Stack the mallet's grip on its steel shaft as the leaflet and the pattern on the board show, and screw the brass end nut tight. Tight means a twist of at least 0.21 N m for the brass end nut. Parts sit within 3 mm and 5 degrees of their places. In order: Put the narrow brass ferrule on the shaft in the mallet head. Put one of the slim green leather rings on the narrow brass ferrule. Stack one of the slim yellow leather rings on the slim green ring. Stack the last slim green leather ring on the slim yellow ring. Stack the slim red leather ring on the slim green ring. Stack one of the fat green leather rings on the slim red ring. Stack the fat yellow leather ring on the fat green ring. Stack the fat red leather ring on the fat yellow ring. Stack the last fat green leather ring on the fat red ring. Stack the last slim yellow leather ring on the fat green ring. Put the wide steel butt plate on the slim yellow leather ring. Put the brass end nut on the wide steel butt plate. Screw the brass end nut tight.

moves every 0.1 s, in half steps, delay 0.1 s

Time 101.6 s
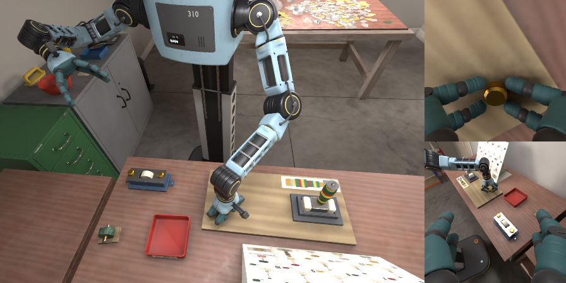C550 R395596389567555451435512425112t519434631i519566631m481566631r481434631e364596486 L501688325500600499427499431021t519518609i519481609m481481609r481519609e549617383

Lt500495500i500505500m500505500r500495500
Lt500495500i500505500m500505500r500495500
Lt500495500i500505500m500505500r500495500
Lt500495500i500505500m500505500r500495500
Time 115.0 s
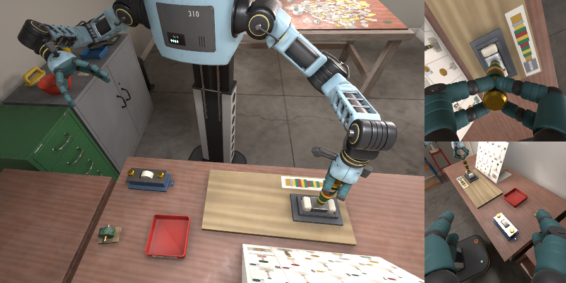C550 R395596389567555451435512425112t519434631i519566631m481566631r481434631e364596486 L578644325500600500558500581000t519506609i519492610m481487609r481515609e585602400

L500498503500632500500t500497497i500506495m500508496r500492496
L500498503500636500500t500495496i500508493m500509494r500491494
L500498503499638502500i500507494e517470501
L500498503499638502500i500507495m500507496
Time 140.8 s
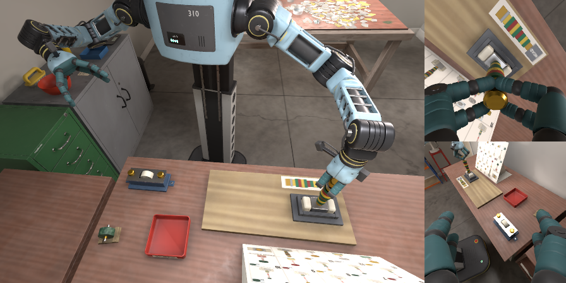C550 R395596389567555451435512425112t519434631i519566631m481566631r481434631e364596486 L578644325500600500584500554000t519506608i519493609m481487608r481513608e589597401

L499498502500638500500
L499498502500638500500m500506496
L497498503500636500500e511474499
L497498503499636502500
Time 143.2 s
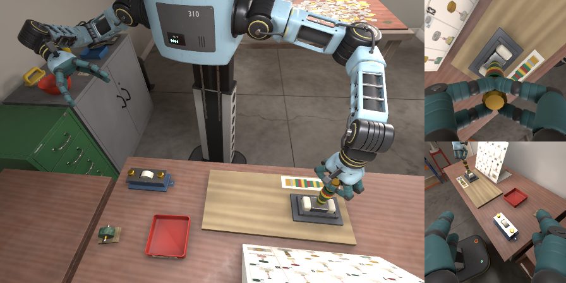C550 R395596389567555451435512425112t519434631i519566631m481566631r481434631e364596486 L578645325500600500449500586000t519505608i519494608m481490607r481511608e595576399

hold
hold
hold
L502498504499530502500
L502498504499560502500
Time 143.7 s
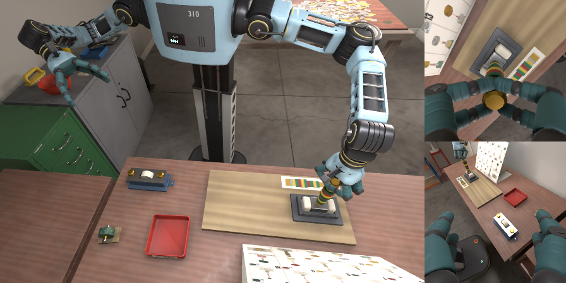C550 R395596389567555451435512425112t519434631i519566631m481566631r481434631e364596486 L578645325500600500452500588000t519505608i519494608m481490608r481511608e595576398

L502498504500582500500
L500498503500584500500
L500496503500562500500
hold
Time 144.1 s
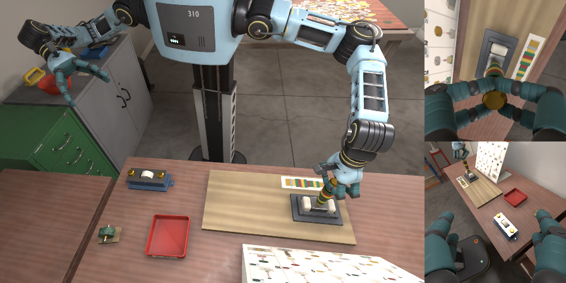C550 R395596389567555451435512425112t519434631i519566631m481566631r481434631e364596486 L578645325500600500490500599000t519505608i519494608m481490608r481511608e595575398

hold
hold
hold
hold
L500498503500492500500t500500499i500502498m500503498r500497498
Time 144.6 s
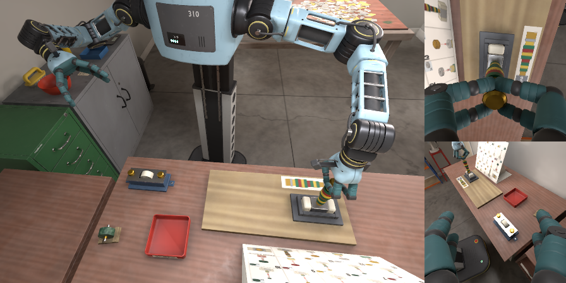C550 R395596389567555451435512425112t519434631i519566631m481566631r481434631e364596486 L578645325500600500504500600000t519505608i519494608m481490608r481511608e595575398

L500498503500456500500t500507500i500495500m500497500r500502500
L500498503500414500500t500511501i500490501m500494501r500506501
L502498504500384500500t500510501i500490501m500494501r500506501
L502498504500372500500t500507501i500490501m500494501r500506501
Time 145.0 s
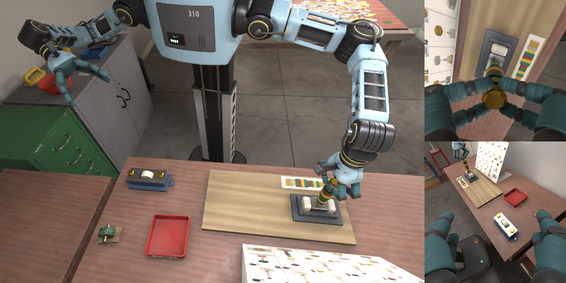C550 R395596389567555451435512425112t519434631i519566631m481566631r481434631e364596486 L578644325500600500474500596008t519513608i519488608m481486608r481514608e595574398

L500498503500370500500i500495501m500497501r500503501e499518504
L500498503500370500500t500501500i500498500m500499500r500501500
L499498502500370500500
L497498503500370500500i500501500
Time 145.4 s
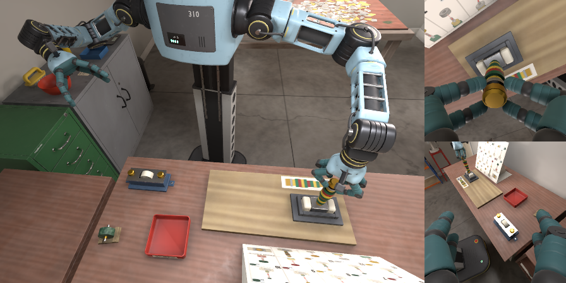C550 R395596389567555451435512425112t519434631i519566631m481566631r481434631e364596486 L578644325499600500414499551019t519518609i519482609m481482609r481518609e595577399

L500498503500370500500
L500500503500370500500
L500500503501370498500
L499500504501368498500e496518502
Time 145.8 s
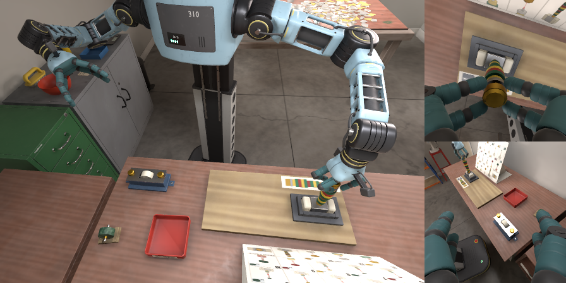C550 R395596389567555451435512425112t519434631i519566631m481566631r481434631e364596486 L578644325499600500406499467018t519518609i519483609m481482609r481517609e595579399

L500498503500368500500
L500498503498370499500
L500498503500370500500
L499498502501370498500
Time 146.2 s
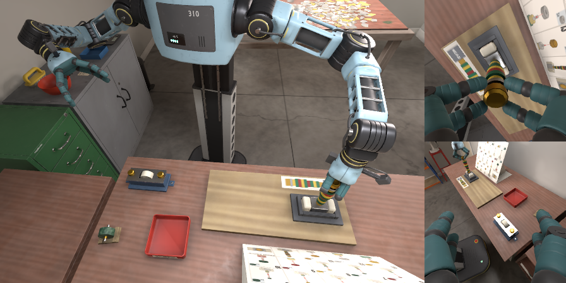C550 R395596389567555451435512425112t519434631i519566631m481566631r481434631e364596486 L578644325499600500457499410018t519518609i519483609m481482609r481517609e594582400

L499498502500370500500e494522501
L499498502501370498500
L499500504500370500500
L499498504500368500500
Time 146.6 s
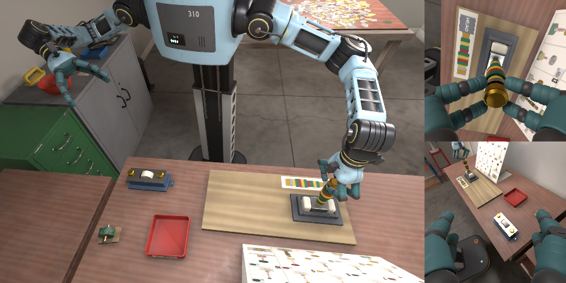C550 R395596389567555451435512425112t519434631i519566631m481566631r481434631e364596486 L578644325500600500523500403018t519518609i519483609m481482609r481517609e594585400

L500500503500368500500
L500498503500370500500e488528498
L500498503500370500500
L499498502500370500500
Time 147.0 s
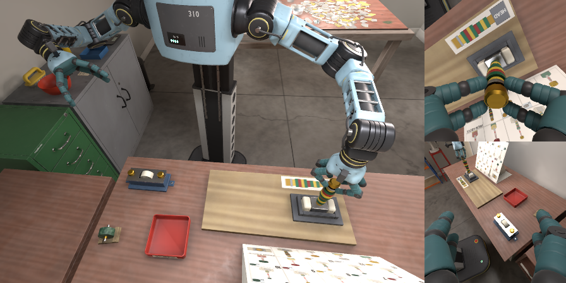C550 R395596389567555451435512425112t519434631i519566631m481566631r481434631e364596486 L578644325500600500585500447018t519518609i519483609m481482609r481517609e593589401

L500500503502370501500
L500500503502370501500
L500500503500370500500
L500500503500368500500e481534498
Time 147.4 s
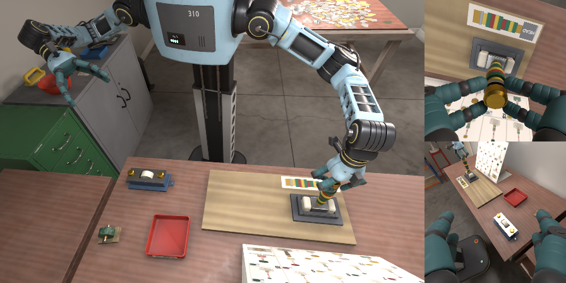C550 R395596389567555451435512425112t519434631i519566631m481566631r481434631e364596486 L578644325499600500598501522018t519518609i519483609m481482609r481517609e590593401

L499498502500368500500
L499498502500376500500
L500498503500414500500
L500500503500454500500
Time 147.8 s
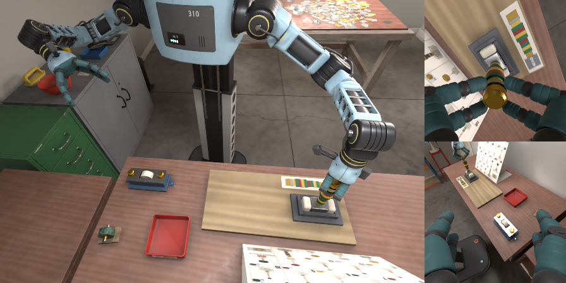C550 R395596389567555451435512425112t519434631i519566631m481566631r481434631e364596486 L578644325499600500556501583018t519518609i519483609m481482609r481517609e587599401

hold
hold
hold
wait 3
L499500502
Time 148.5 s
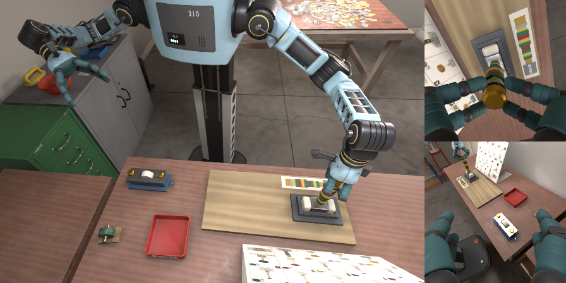C550 R395596389567555451435512425112t519434631i519566631m481566631r481434631e364596486 L578644325500600500545501589018t519518609i519483609m481482609r481517609e587600401

hold
hold
L502500501
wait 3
L500498503500502500500t500495500i500505500m500505500r500495500
hold
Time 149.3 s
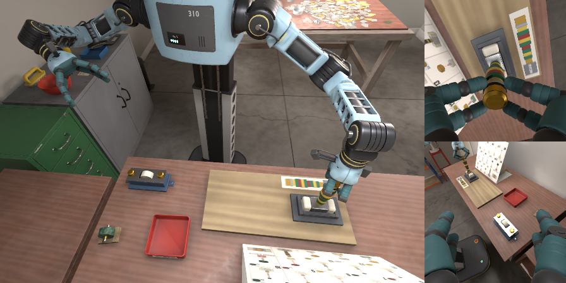C550 R395596389567555451435512425112t519434631i519566631m481566631r481434631e364596486 L578645325499600500545501589018t519517609i519483609m481482609r481517609e586600401

Lt500495500i500505500r500495500
Lt500495500i500505500m500505500r500495500
L499500502500502500500t500495500i500505500m500505500r500495500
L500500503500510500500t500495500i500505500m500499500r500495500
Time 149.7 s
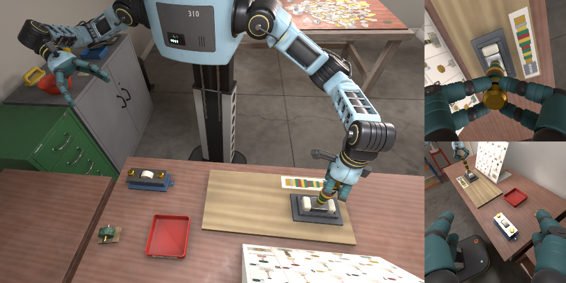C550 R395596389567555451435512425112t519434631i519566631m481566631r481434631e364596486 L578645325499600500546500589005t519511609i519489609m481488609r481511609e587600401

L500498503500544500500t500501500i500503500m500499500r500501500
L500498503500584500500t500499499i500502498m500503498r500497498
L499500502500614500500t500497497i500505496m500507496r500495496
L499498502500624500500t500496497i500506495m500508495r500493495
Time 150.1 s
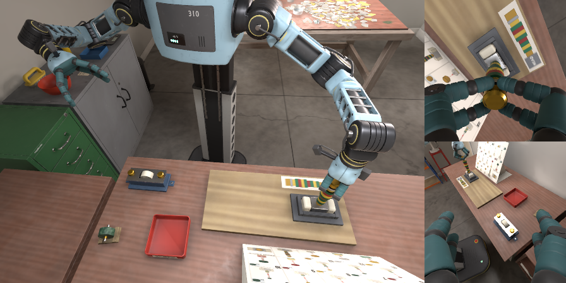C550 R395596389567555451435512425112t519434631i519566631m481566631r481434631e364596486 L578645325500600500571500571002t519509609i519491609m481488609r481511609e588598401

L500498503500628500500t500496497i500506495m500507495r500492494e514474499
L500498503500628500500i500506495m500508495
L500496503499630502500
L500496503499630502500
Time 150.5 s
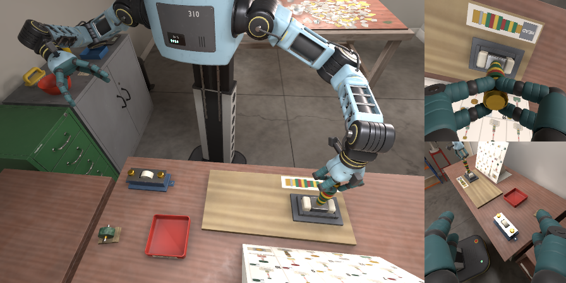C550 R395596389567555451435512425112t519434631i519566631m481566631r481434631e364596486 L578645325500600500600500503000t519507608i519492609m481489608r481511609e590593401

L500496503500630500500m500507495
L499496502498622499500
L499496502500586500500
hold
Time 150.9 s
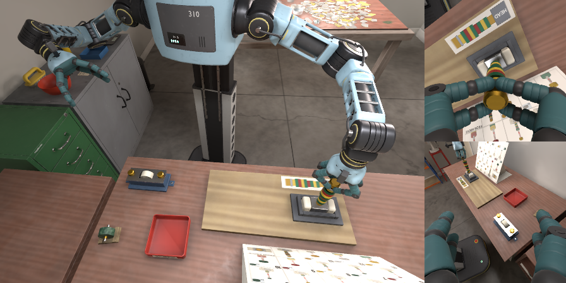C550 R395596389567555451435512425112t519434631i519566631m481566631r481434631e364596486 L579645325500600500575500434000t519507608i519492609m481490609r481511609e593588400

Li500505496m500506496r500492495
Lt500499499i500504497m500505497r500494496
L497496503498502499500i500505496m500505496r500493495
Lt500498498m500506495r500492494
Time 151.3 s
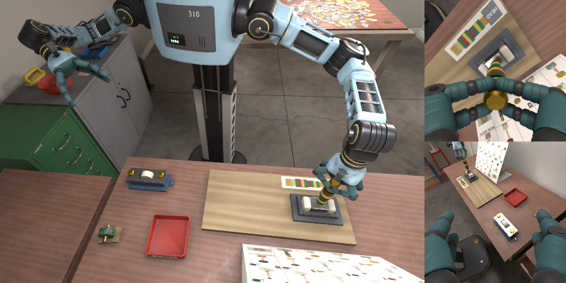C550 R395596389567555451435512425112t519434631i519566631m481566631r481434631e364596486 L579645325499600500567501426000t519507608i519492608m481490609r481511609e593587400

Lt500497498i500506495m500507495r500491494
hold
L497496503500512500500
L499496502500536500500e500498497
L500496503500558500500
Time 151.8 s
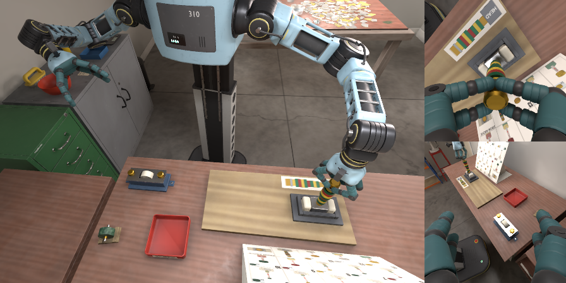C550 R395596389567555451435512425112t519434631i519566631m481566631r481434631e364596486 L578645325499600500566500425000t519507607i519492608m481490609r481511609e593587400

L497496503498570499500
L497496503500560497500t500498499i500505496m500506496r500492495
Lt500499499i500504497m500504497r500494496
L497496503500516500500m500505497
